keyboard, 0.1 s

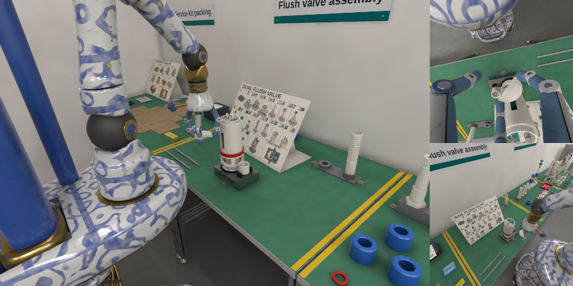R -69 361 782, -1 100 0, 9 0 100, 68, tips 0 -47 147, 35 18 149, -36 18 149. Base. Camera 593, -4 45 89, 100 8 0

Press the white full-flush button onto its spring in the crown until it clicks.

> d10 r18 w4 q5 x15
